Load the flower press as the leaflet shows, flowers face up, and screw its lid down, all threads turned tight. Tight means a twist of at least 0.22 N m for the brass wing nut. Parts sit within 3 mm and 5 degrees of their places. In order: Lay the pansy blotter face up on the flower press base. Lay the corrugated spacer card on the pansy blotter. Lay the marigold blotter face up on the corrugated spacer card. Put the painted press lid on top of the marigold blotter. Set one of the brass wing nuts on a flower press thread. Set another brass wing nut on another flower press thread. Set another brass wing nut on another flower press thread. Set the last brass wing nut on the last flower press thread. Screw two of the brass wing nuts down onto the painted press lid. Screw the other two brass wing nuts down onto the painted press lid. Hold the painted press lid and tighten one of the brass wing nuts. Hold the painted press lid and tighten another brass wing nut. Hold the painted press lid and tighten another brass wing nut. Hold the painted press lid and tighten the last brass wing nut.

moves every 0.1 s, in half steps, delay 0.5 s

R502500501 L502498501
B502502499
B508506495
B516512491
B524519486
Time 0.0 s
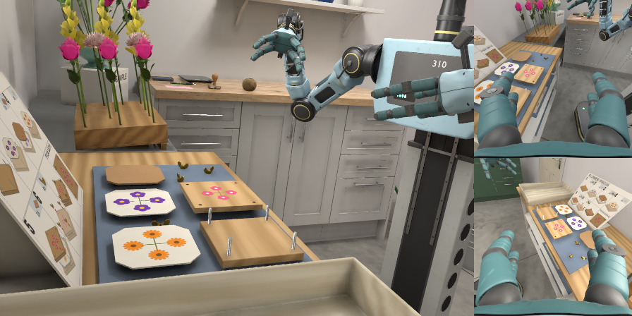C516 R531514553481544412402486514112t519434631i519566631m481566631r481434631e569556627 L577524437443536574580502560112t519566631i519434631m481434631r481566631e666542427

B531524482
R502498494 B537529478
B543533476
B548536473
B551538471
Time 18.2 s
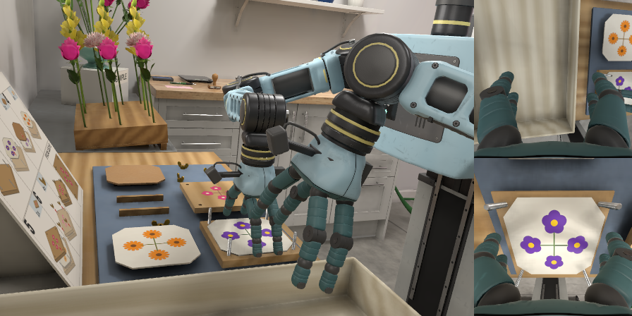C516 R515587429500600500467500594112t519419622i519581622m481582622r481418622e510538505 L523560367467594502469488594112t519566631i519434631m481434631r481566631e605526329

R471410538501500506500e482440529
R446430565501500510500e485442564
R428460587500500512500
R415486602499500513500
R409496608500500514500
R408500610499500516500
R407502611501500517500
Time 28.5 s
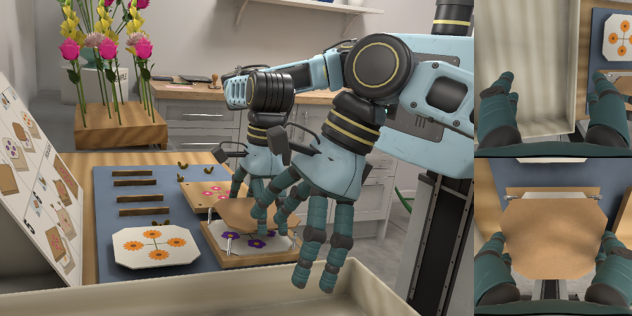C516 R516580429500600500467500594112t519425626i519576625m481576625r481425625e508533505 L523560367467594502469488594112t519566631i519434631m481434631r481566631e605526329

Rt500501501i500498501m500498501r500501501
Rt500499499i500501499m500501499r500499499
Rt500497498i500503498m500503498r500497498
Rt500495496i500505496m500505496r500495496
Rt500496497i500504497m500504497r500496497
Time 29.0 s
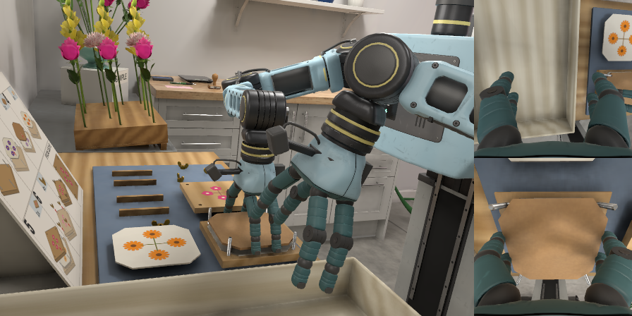C516 R515587429500600500467500594112t519425626i519576625m481576625r481425625e509535505 L523560367467594502469488594112t519566631i519434631m481434631r481566631e605526329

Ri500502499r500498498
hold
hold
hold
R502474501
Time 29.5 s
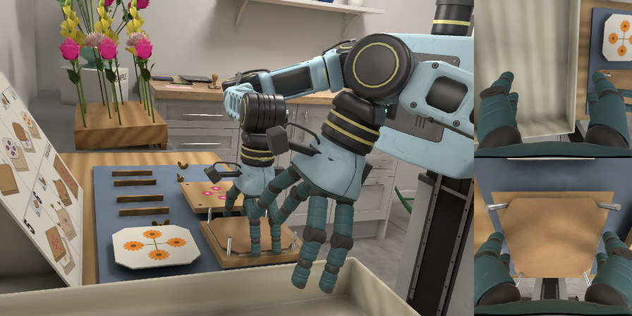C516 R515587429500600500467500594112t519420623i519580622m481580623r481420623e509536505 L523560367467594502469488594112t519566631i519434631m481434631r481566631e605526329

R499446502500502500500i500500499
R493422500500506500500
R485414497499512502500
R479430496494522501500
R477454495492534502500i500501500
R474476495489540502500i500501500
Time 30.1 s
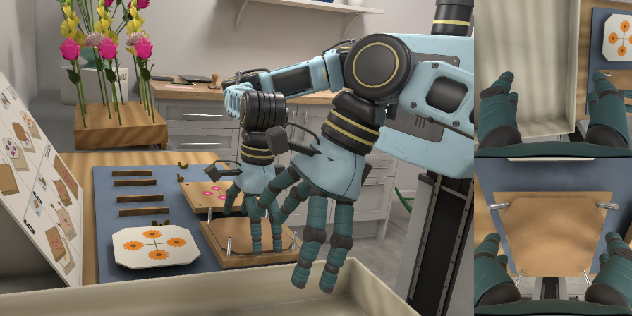C516 R515584429500600500467500594112t519419622i519581622m481581621r481419622e509534505 L523560367467594502469488594112t519566631i519434631m481434631r481566631e605526329

R472486496489544502500
R468492494489546502500
R467496493488548504500
R465496492488548504500
R467498493488546504500
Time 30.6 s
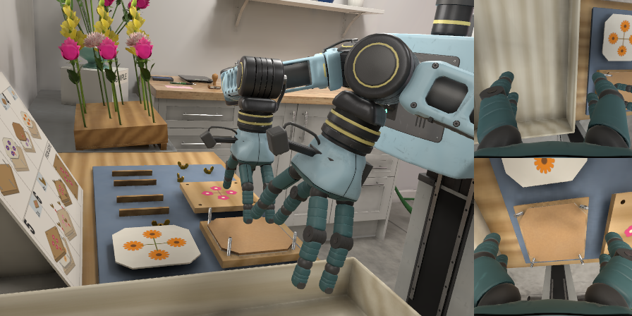C516 R511572428499600496483504598112t519419622i519581621m481581621r481419622e507530505 L523560367467594502469488594112t519566631i519434631m481434631r481566631e605526329

R466498494488546504500
R467498493488546504500
R465498492488548504500
R465496492489548502500
R465496492488546504500
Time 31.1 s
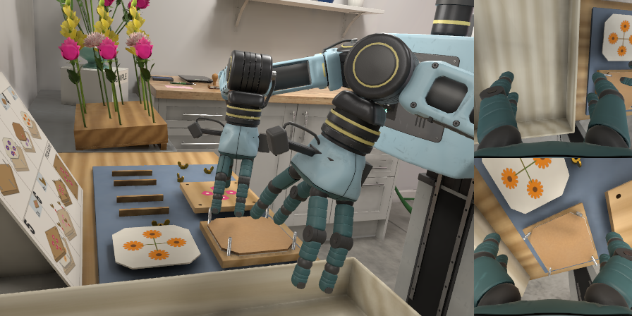C516 R504571426494599489515511598112t519419622i519581622m481581621r481419622e508530507 L523560367467594502469488594112t519566631i519434631m481434631r481566631e605526329

R467498493488546504500
R467500493488546504500
R467502493489546502500
R465502492487546501500
R465504492486546500500
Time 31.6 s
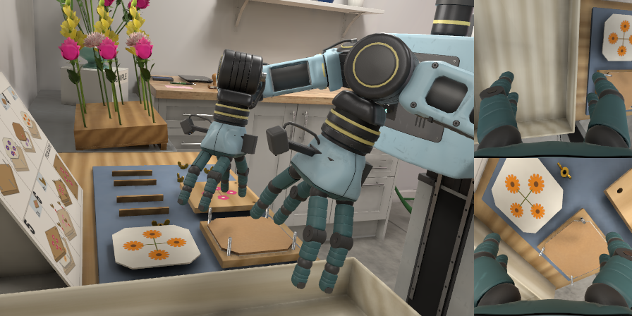C516 R497571424488598484545519587112t519419622i519581622m481581621r481419622e508531507 L523560367467594502469488594112t519566631i519434631m481434631r481566631e605526329

R465506492483546501500
R466508494481544500500
R466510494481544500500
R467510493481544500500
R471510493484540499500
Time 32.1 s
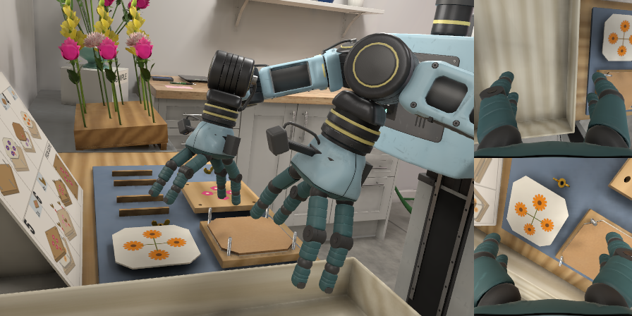C516 R489571422481596481570526566112t519419622i519581622m481581621r481419622e508532507 L523560367467594502469488594112t519566631i519434631m481434631r481566631e605526329

R475508494487532499500
R485504497491520499500
R493502500
R499500502497504501500
hold
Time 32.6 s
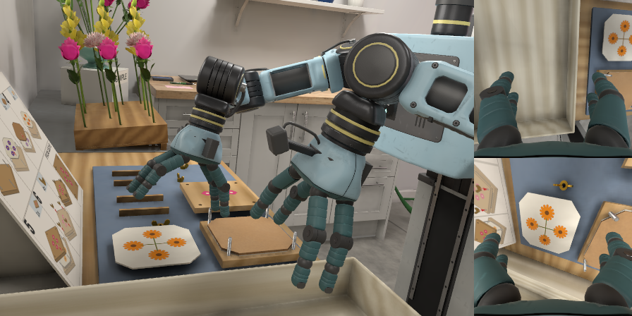C516 R482573420475594476587532538112t519419622i519581622m481581621r481419622e509535507 L523560367467594502469488594112t519566631i519434631m481434631r481566631e605526329

hold
hold
hold
R495508497507500493500
R490518494514500485500
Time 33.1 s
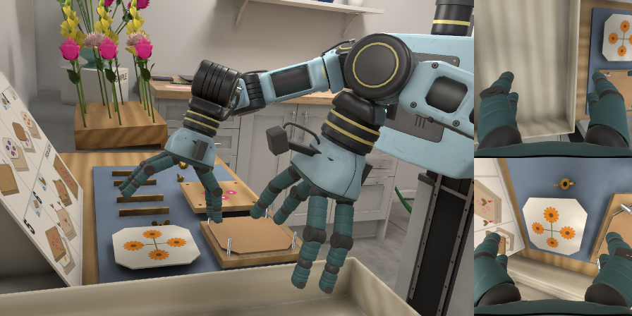C516 R480574419474593475590533529112t519419622i519581622m481581621r481419622e509536507 L523560367467594502469488594112t519566631i519434631m481434631r481566631e605526329

R483528486521500478500
R479536482527500472500
R478538479529500469500
R481540481529500469500
R485540486522502476500
R491540492515500484500
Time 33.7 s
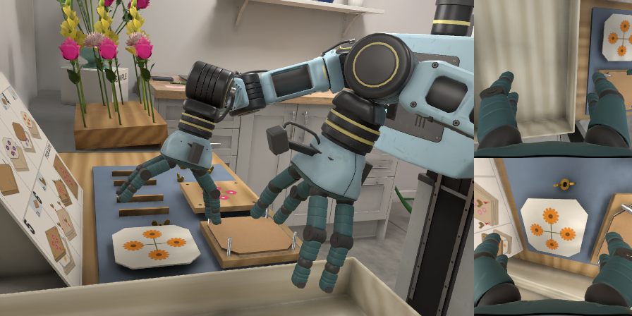C516 R479576418480596481592526531112t519419622i519581622m481581621r481419622e509535502 L523560367467594501469488594112t519566631i519434631m481434631r481566631e605526329

R495542497
R499542502504500498500
R501530503
hold
hold
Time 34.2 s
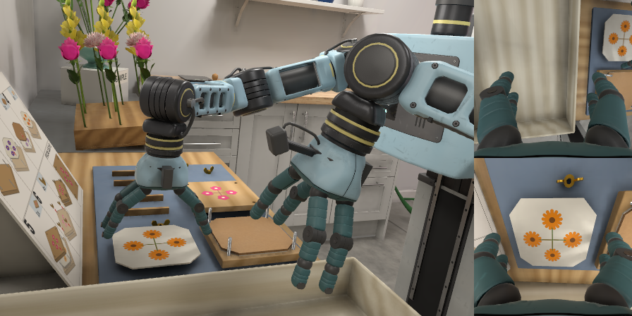C516 R475585414499600498594501533112t519419622i519581622m481581621r481419622e512531483 L523560367467594502469488594112t519566631i519434631m481434631r481566631e605526329

Rt500505503i500494504m500494504r500506504
Rt500511507i500488508m500488508r500512508
Rt500512508i500488508m500488508
Rt500508505i500495503m500492505
Rt500501500m500496501r500503501
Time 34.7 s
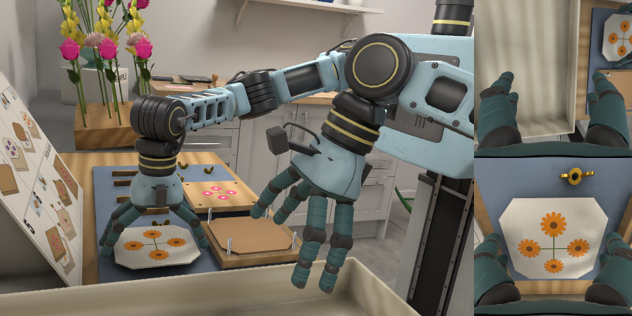C516 R475590414500600500594500533112t519419622i519581622m481581621r481419622e514532480 L523560367467594502469488594112t519566631i519434631m481434631r481566631e605526329

Ri500495501m500496501
Ri500494502
Ri500495502
Rt500502501
hold
